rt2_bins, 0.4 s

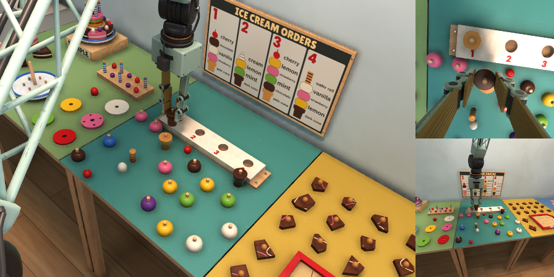R 757 356 128, -1 1 -100, 0 -100 -1, 41. Camera 62 -288 883, 60 43 -67, 64 -76 9

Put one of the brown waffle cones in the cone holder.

0 174 90 109 128 128 128 208
